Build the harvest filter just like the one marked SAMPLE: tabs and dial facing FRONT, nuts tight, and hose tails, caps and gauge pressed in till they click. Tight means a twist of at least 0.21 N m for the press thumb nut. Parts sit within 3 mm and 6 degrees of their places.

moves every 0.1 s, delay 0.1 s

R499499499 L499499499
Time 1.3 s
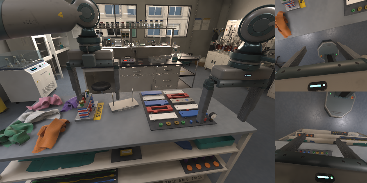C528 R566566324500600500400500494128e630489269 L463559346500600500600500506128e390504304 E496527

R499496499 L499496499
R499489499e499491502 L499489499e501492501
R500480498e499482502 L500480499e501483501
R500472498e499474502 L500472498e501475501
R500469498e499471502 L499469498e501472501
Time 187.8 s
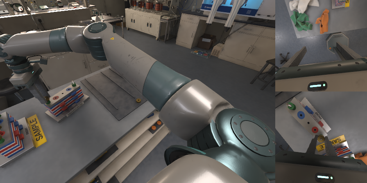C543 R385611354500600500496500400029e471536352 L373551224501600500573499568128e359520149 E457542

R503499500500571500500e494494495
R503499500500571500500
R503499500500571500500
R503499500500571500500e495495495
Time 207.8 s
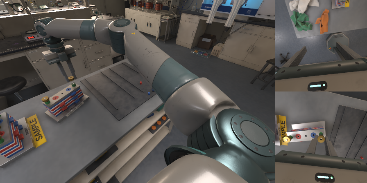C543 R405605388500600500570500571029e488538364 L373551224501600500573499568128e359520149 E457542

R502508500e497502499
R502509499e496503499
R502510500
R502510500
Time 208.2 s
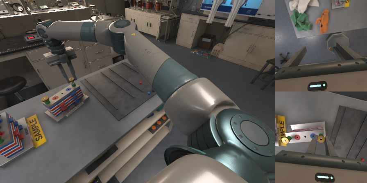C543 R405608388500600500570500572029e488538364 L373550224501600500573499568128e359520149 E457542

R502507500
hold
R502501500
hold
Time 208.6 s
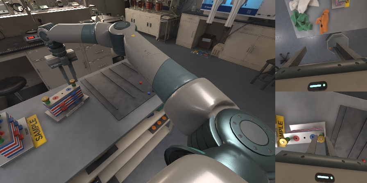C543 R405610388500600500570500572029e488539364 L373551224501600500573499568128e359520149 E457542

hold
R502501500500523500500
R502501500500546500500
R502501500500566500500e496498497
R502501500500573500500
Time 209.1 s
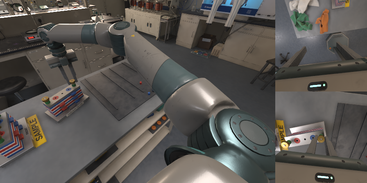C543 R405610388500600500587500550029e488539364 L373551224501600500573499568128e359520149 E457542

R502501500500575500500
R502501500500575500500e496498497
R502501500500575500500
R502501500500575500500e496495496
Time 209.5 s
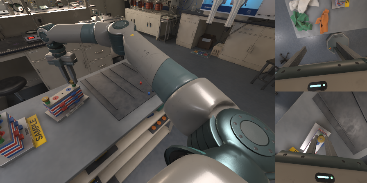C543 R405610388500600500596500471029e487538364 L373551224501600500573499568128e359521149 E457542

R502501500500576500500
R502501500500576500500
R502501500500576500500e496496496
R502501500500575500500
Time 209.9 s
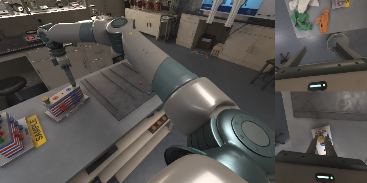C543 R405610388500600500543500410029e487536363 L373551224501600500573499568128e359521149 E457542

R502501500500575500500
R503501500500575500500e497496497
R503501500500575500500
R503500500500575500500
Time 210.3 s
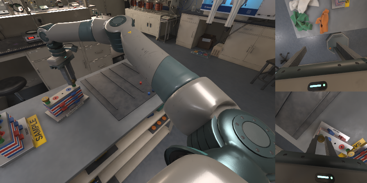C543 R405610388500600500463500407029e486534363 L373551224501600500573499568128e359521149 E457542

R503500500500575500500e496494496
R503500500500575500500
R503500500500576500500
R503500500500576500500e495493495
